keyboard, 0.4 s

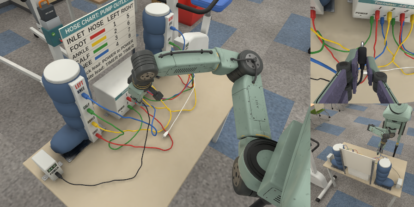R -55 637 575, -12 94 32, 56 -20 80, 13. Base. Camera 913, 1 76 65, 100 -2 0

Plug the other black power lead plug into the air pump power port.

> a52 f58 w45 e1 x7
